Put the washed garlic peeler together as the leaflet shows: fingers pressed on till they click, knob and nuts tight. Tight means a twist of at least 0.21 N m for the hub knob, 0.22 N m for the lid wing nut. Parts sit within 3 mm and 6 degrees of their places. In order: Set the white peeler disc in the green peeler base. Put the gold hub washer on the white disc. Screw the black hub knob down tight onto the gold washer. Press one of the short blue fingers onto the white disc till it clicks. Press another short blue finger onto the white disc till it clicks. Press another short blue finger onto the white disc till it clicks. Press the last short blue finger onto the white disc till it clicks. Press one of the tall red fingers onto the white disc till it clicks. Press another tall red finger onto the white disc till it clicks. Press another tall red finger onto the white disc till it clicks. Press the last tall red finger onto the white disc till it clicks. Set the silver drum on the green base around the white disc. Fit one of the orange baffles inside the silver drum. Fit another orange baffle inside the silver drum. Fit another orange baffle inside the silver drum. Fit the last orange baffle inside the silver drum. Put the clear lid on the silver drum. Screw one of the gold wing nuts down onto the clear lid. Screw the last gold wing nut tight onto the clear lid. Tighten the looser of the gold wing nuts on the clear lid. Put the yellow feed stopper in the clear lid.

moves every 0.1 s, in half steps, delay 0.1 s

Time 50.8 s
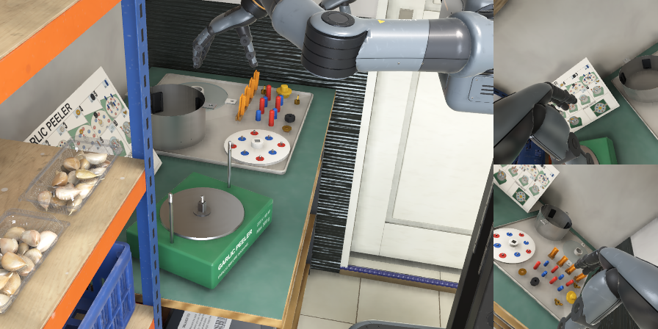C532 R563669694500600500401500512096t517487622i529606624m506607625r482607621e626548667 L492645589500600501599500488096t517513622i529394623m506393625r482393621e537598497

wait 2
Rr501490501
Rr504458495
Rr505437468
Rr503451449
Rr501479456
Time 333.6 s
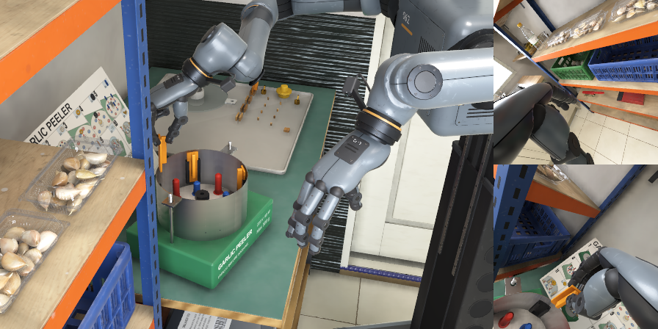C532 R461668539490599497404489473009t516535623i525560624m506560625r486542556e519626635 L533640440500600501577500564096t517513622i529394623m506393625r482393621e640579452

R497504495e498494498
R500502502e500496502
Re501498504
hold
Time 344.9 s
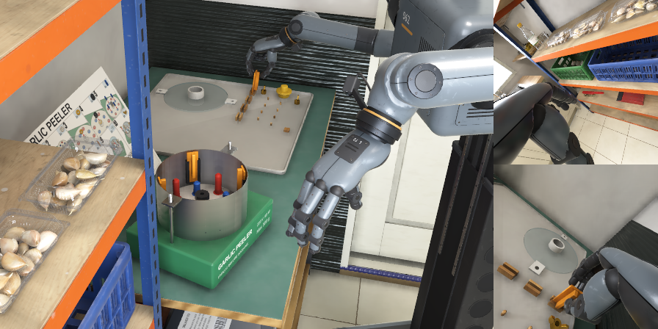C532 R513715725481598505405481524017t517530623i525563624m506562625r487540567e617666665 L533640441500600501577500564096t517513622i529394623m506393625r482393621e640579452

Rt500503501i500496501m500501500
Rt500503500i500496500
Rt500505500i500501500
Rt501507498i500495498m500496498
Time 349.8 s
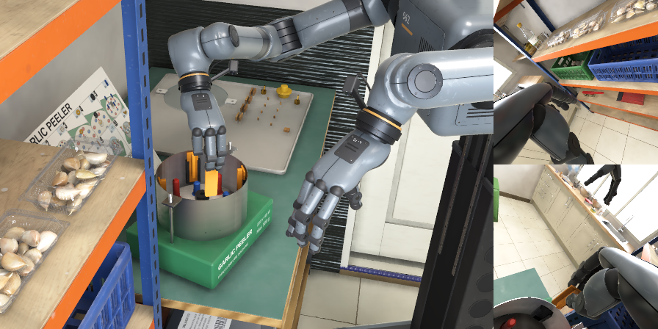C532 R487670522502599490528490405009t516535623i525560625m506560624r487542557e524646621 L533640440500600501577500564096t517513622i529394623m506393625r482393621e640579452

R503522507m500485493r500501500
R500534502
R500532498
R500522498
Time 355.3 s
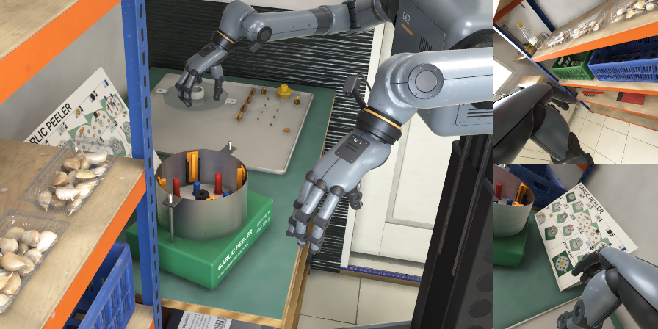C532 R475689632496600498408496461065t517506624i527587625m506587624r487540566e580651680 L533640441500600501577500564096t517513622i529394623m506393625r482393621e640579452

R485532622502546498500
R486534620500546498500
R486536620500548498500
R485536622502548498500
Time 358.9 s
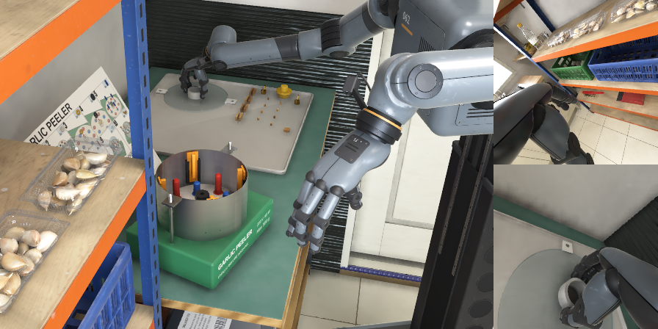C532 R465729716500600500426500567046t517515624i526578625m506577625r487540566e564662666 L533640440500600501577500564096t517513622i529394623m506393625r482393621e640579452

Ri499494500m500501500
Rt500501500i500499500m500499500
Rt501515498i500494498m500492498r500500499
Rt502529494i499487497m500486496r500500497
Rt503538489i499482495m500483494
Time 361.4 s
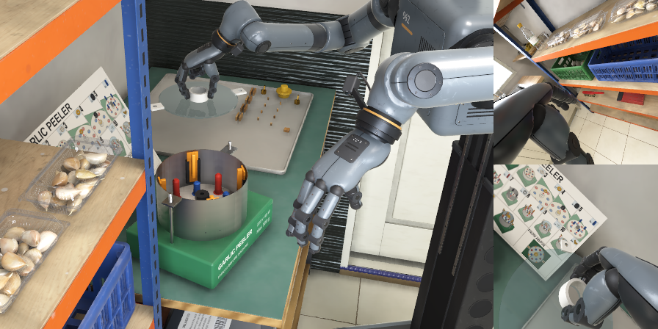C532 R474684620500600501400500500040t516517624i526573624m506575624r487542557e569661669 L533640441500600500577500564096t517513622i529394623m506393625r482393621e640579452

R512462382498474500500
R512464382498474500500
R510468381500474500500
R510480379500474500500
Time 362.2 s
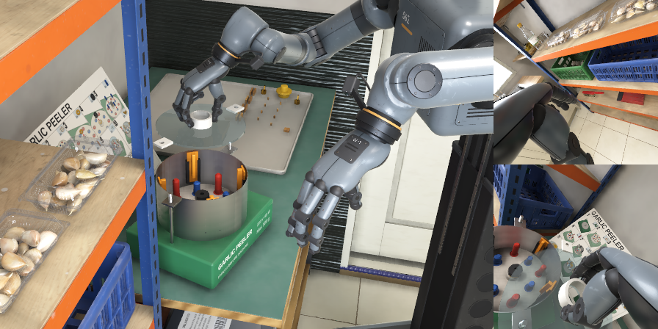C532 R479674570500600501407500464040t517517624i526573624m506575624r486543557e545662649 L533640440500600500577500564096t517513622i529394623m506393625r482393621e640579452

R511504386498474500500
R509506412500480500500
R506506444500488500500
R503506476498494502500
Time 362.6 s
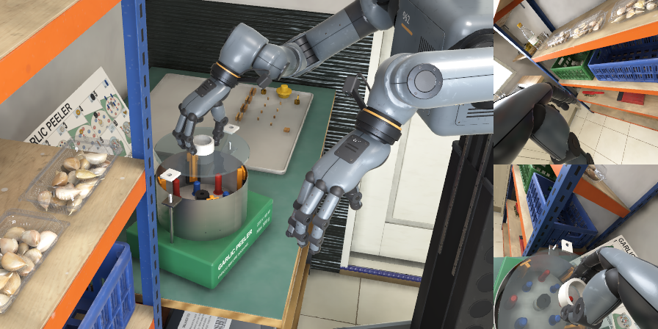C532 R481676546500600501415501448040t517517624i526573624m506575624r486543557e537662634 L533640440500600500577500564096t517513622i529394623m506393625r482393621e640579452

R501504496
hold
hold
hold
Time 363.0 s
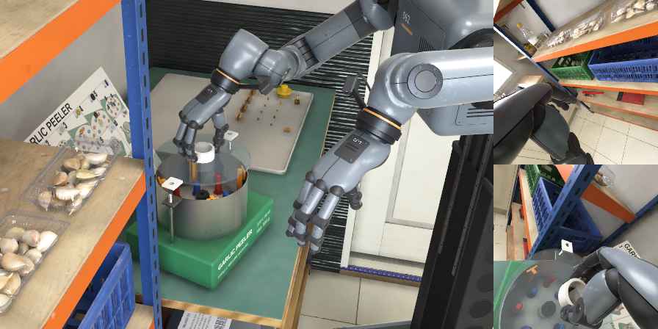C532 R481677543499600500416499445040t517517624i526573624m506575624r486543557e537662633 L533640441500600500577500564096t517513622i529394623m506393625r482393621e640579452

hold
R498506500503502497500
R498514500
R498514500502502498500
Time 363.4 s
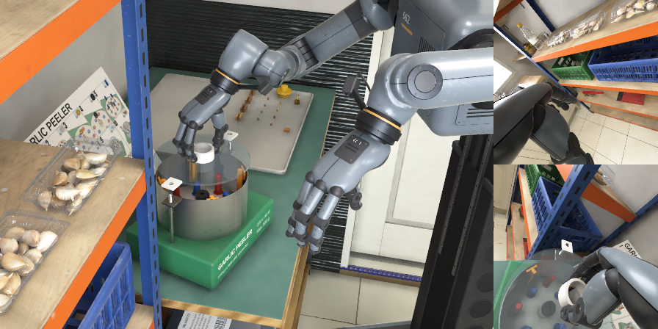C532 R481678542500600501416501446040t517517624i526573624m506575624r486543557e537662632 L533640440500600501577500564096t517513622i529394623m506393625r482393621e640579452

R500512500
R500510500
R500510500
R502508500
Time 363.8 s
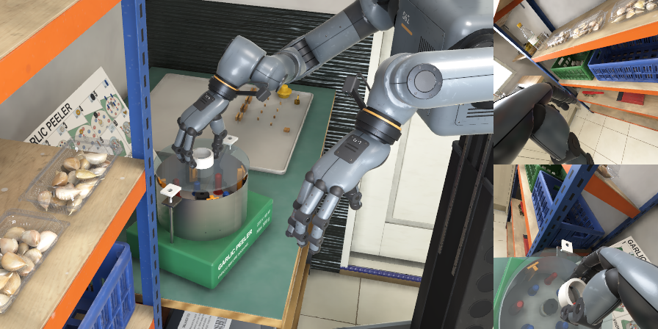C532 R481681542501600502415502447040t517517624i526573624m506575624r486543557e537663632 L533640440500600501577500564096t517513622i529394623m506393625r482393621e640579452

R502508500
hold
hold
hold
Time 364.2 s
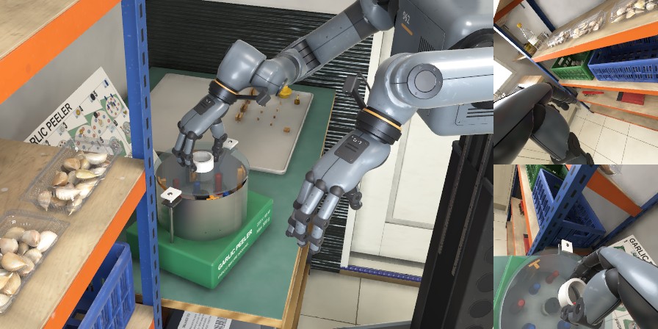C532 R481683542501600502415502447040t517517624i526573624m506575624r486543557e538663632 L533640440500600501577500564096t517513622i529394623m506393625r482393621e640579452

R500506500500498500500
R500514500500496500500
R500514500500496500500
R500508500498496500500
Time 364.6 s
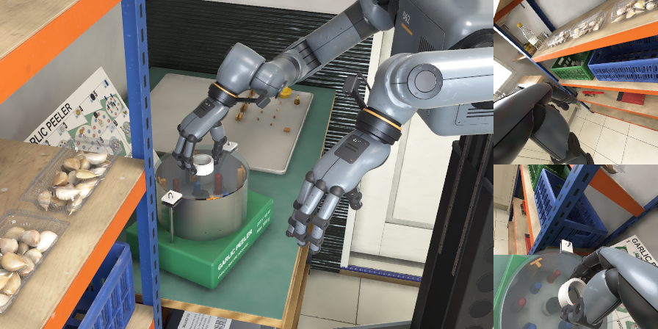C532 R481685542501600502417502445040t517517624i526573624m506575624r486543557e538664633 L533640440500600501577500564096t517513622i529394623m506393625r482393621e640579452

R502506502
R502504502500498500500
R500502500t503537488i499482496
R500502500
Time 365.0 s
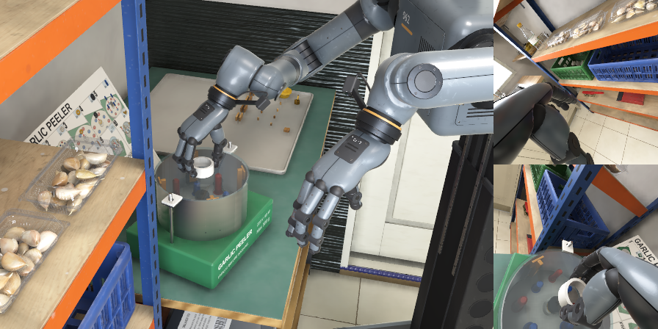C532 R481686542501600501418502443040t518517624i526573624m506574624r486543557e539664633 L533640440500600501577500564096t517513622i529394623m506393625r482393621e640579452

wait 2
R500504500t501519496i499491498m500491497
R500502500t500499500i500499500m500499500
Ri500501500m500501500
Rt500499500i500501500m500501500
Rt500499500i500502500m500502500
Rt500498500i500503500m500503500
Rt500493500i501509500m500509500r500499504
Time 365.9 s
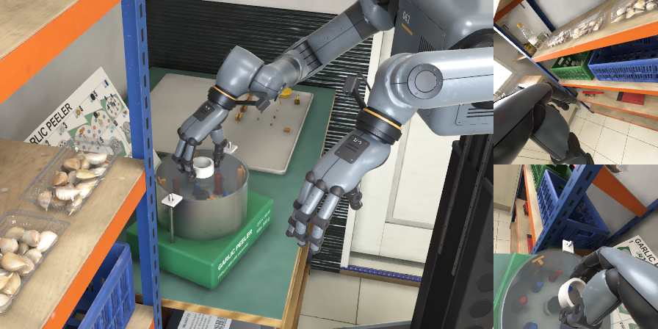C532 R481686542501600501418502443046t518514624i526576625m506577624r486543557e539664633 L533640440500600501577500564096t517513622i529394623m506393625r482393621e640579452

Rt499492500i501514500m500510500r500499505
Rt499495500i501513500m500506500r500499505
Ri501509499r500499505
Ri500499500r500499504
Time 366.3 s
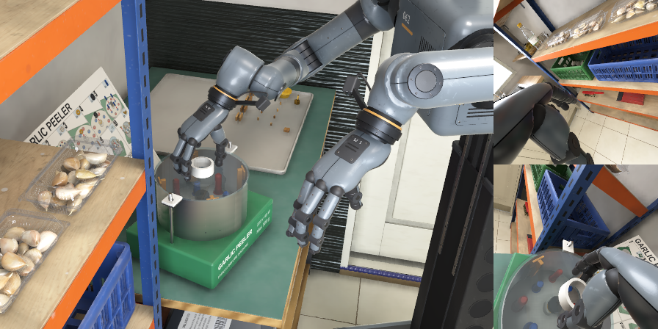C532 R481686542501600501418502443065t517507624i528590625m506586624r487542562e539664633 L533640440500600501577500564096t517513622i529394623m506393625r482393621e640579452

Rt500501500i500496500r500499504
R500492500i500495501
R500476500i500497500m500501500
R500466500e486484499
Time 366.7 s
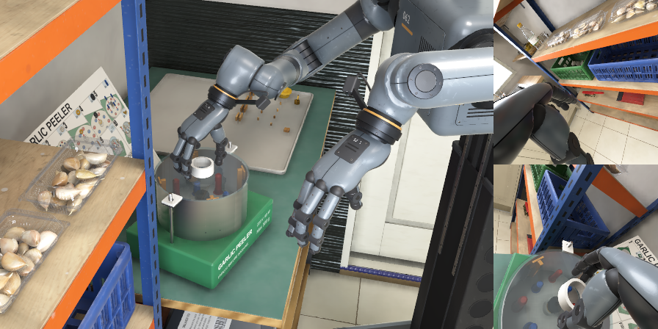C532 R481685542501600501418502443063t517507624i527587625m506586624r487540567e539664633 L533640440500600501577500564096t517513622i529394623m506393625r482393621e640579452

R500466500
R500476500
hold
R500498500
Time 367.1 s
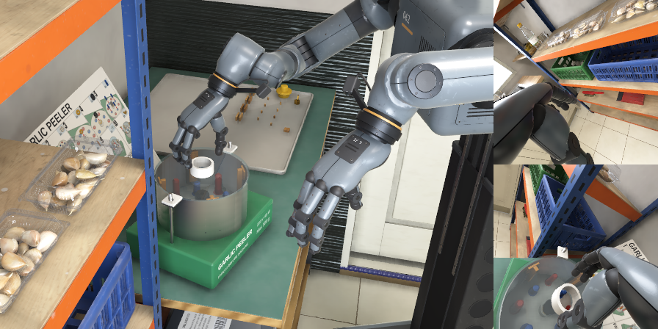C532 R481679542501600501418502443063t517507624i527586625m506587624r487540567e536661633 L533640440500600501577500564096t517513622i529394623m506393625r482393621e640579452

hold
hold
R500490520500502500500t500505500i499494500m500495500
R498482547500504500500t500511500i499488500m500489500
R495488579500508500500t500511500i499488500m500488500
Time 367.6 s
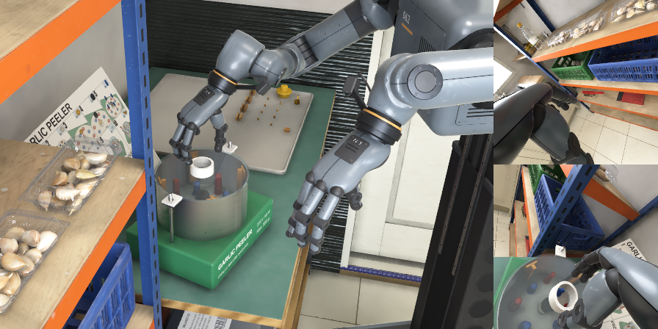C532 R481678545501600501417502444057t517510624i527582625m506584624r487540567e537661634 L533640440500600501577500564096t517513622i529394623m506393625r482393621e640579452

R491498607500510500500t500510500i499489500m500488500
R492506619500512500500t500509500i500495500m500495500
R496510620500512500500t500502500i500497500m500495500
R498514618500512500500t500503500
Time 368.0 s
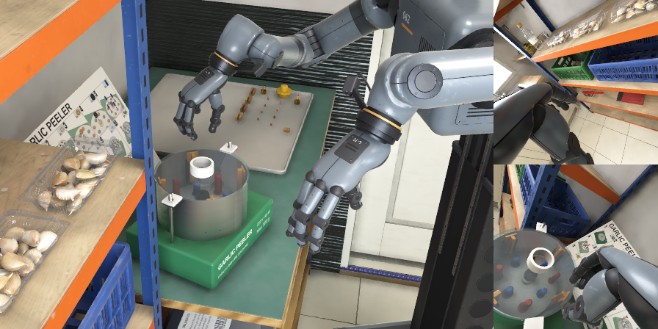C532 R479678569501600501413501451032t517523624i526570625m506571624r487540567e544661649 L533640441500600501577500564096t517513622i529394623m506393625r482393621e640579452

R502516619500512498500t500505499i500496500m500497500r500500499
R505516618500512498500t500502500i500499500m500499500r500499500
R507514618502512500500r500499500
R509516619502512500500r500500501
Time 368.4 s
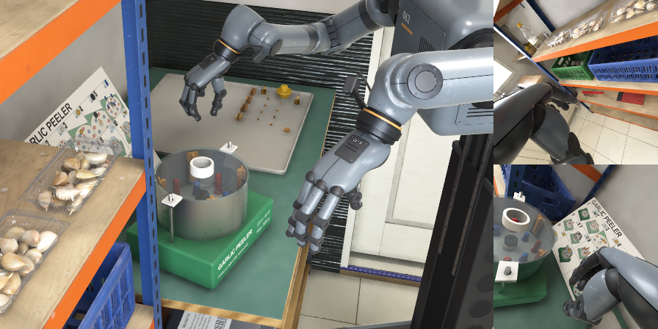C532 R480681595501600500409501459026t517525624i525568625m506568624r487540567e560660665 L533640440500600501577500564096t517513622i529394623m506393625r482393621e640579452

R513518618500512500500
R519520617500512500500
R525522616500514500500
R530522613502514500500
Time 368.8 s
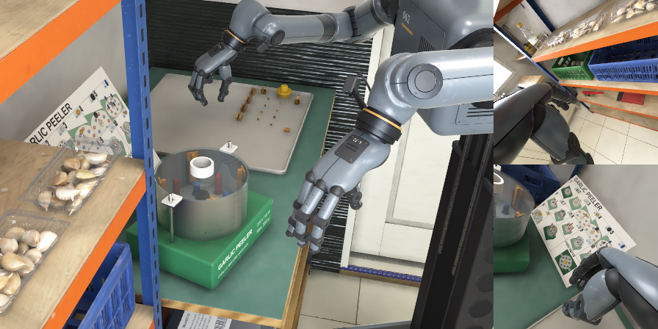C532 R483685621501600500405501468027t517524624i525569625m506568624r487540567e578655676 L533640441500600501577500564096t517513622i529394623m506393625r482393621e640579452

R537524611502512500500
R541526610500512500500
R548526607500514500500
R553528604502514498500
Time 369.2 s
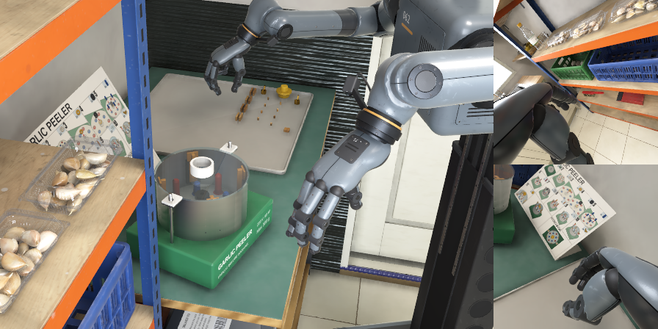C532 R493691649500600500402500478027t517524624i525569625m506568624r487540567e603652679 L533640441500600501577500564096t517513622i529394623m506393625r482393621e640579452

R558530601502512498500
R563530596500512500500
R567530595500512500500
R572532592500512500500
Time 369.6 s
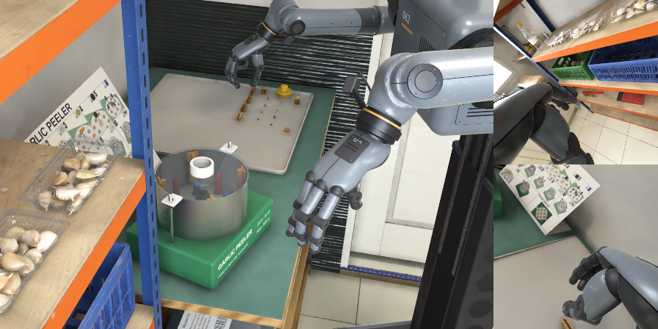C532 R505697668500600500401500486027t517524624i525569625m506568624r487540567e616650677 L533640440500600501577500564096t517513622i529394623m506393625r482393621e640579452

R575532588502512500500
R575534586502512498500
R577534587500512498500e551492472
R579534585500512500500e544514460
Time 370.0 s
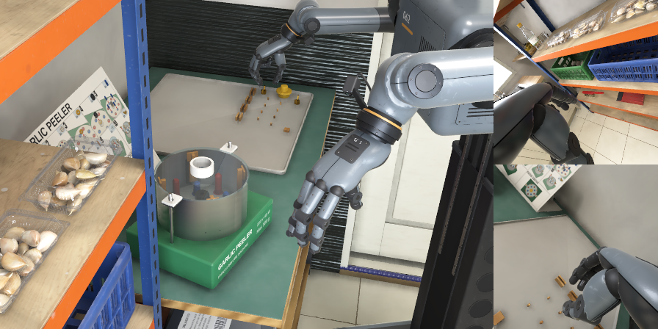C532 R524705690500600500400500497027t517524624i525569625m506568624r487540567e634646670 L533640440500600501577500564096t517513622i529394623m506393625r482393621e640579452

R580532581500512500500e536530451
R581532577500512500500e526528457
R574534572500510500500e521512472
R554536551500508498500
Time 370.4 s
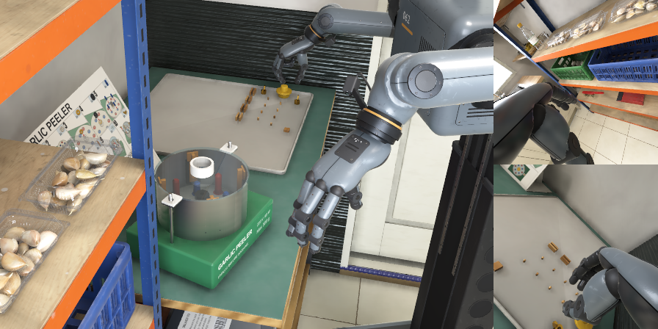C532 R539711705499600500400499504027t517524624i525569625m506568624r487540567e639651663 L533640441500600501577500564096t517513622i529394623m506393625r482393621e640579452

R527532526
R508522510
R502510502
hold
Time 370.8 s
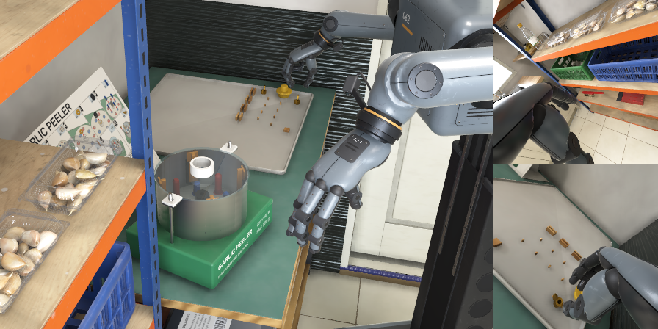C532 R545717711500600500400500507027t517524624i525569625m506568624r487540567e640652661 L533640441500600501577500564096t517513622i529394623m506393625r482393621e640579452

hold
R500500500
hold
R500504500
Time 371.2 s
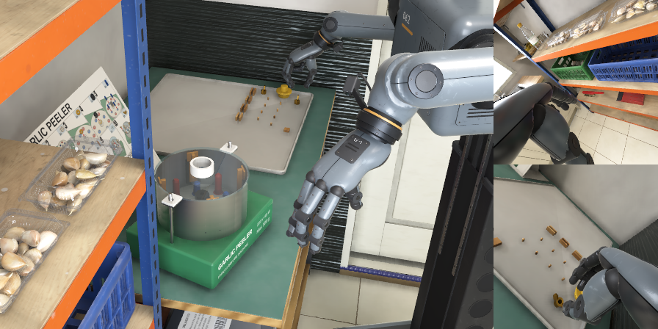C532 R545717711500600500400500507027t517524624i525569625m506568624r487540567e640652661 L533640440500600501577500564096t517513622i529394623m506393625r482393621e640579452

R500518500500492500500
R500536502500484500500
R498544502500484500500
R498546502500490500500
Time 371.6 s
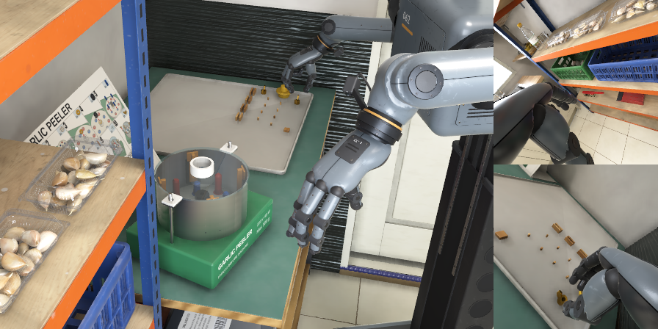C532 R545722711500600500400500499027t517524624i525569625m506568624r487540567e639653662 L533640440500600501577500564096t517513622i529394623m506393625r482393621e640579452

R500542502
R500534498
R500518498
hold
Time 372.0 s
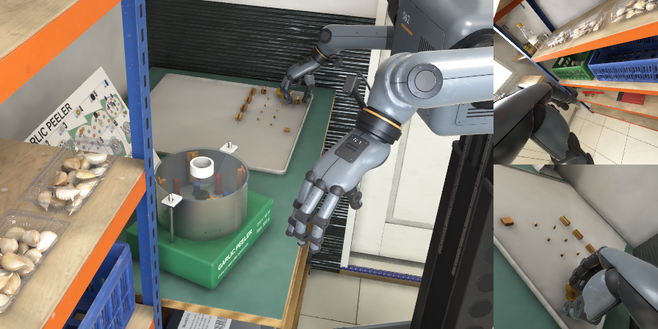C532 R545731711500600500400500496027t517524624i525569625m506568624r487540567e635656662 L533640441500600501577500564096t517513622i529394623m506393625r482393621e640579452

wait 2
Rt500506500i500495500m500495500
hold
Rt500506500i500495500m500495500
Rt500506500i500495500m500495500
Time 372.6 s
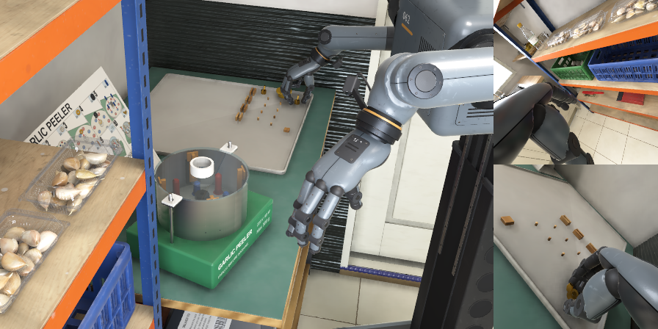C532 R545731711500600500400500497020t517528624i525565625m506565624r487540567e635656662 L533640440500600501577500564096t517513622i529394623m506393625r482393621e640579452

Rt500505500i500495500m500495500
Rt500506500i499495500m500495500
Rt500501500m500495500
Rt501514495i500494497m500495497r500500498
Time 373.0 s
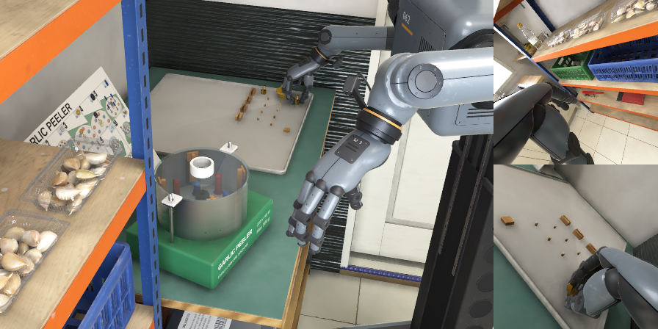C532 R545731711500600500400500497010t517533625i525560625m506559625r487540567e635656662 L533640440500600501577500564096t517513622i529394623m506393625r482393621e640579452

Rt503527489i499488495m500489494r500500497
Rt505537481i499483492m500485491r500500497
R498486500t505534483r500500497
R495460497i498481493m500484492r500500497
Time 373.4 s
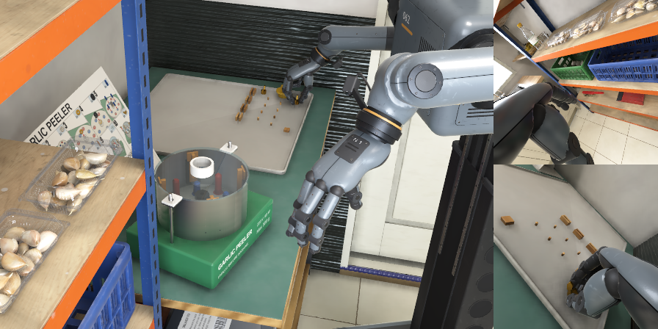C532 R545731711500600500400500497006t516536623i525559624m506558624r487540564e635656662 L533640441500600501577500564096t517513622i529394623m506393625r482393621e640579452

R475440482500494500500t506532484i498481492r500500497
R446436457500486500500m500484491r500500497
R423440440500482500500
R413446432500480500500i498478491m500487493r500501497
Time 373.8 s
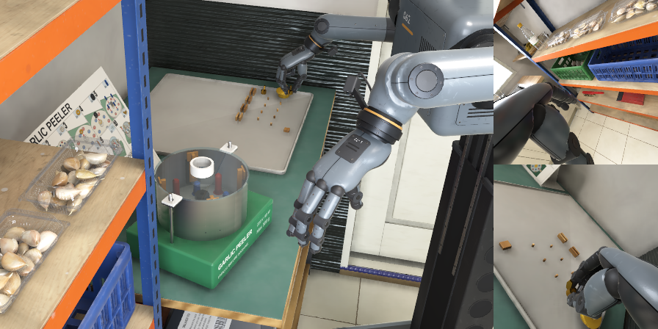C532 R534717703500600500401500488003t516538622i525562625m506553621r487540560e634653666 L533640440500600501577500564096t517513622i529394623m506393625r482393621e640579452

R414448428500478500500i498476490m500492497
R419448421500478502500t505527487i498477490m500494497r500501498
R426448418500480502500t505519492i498480492m500496498r500501498
R429448413500480500500
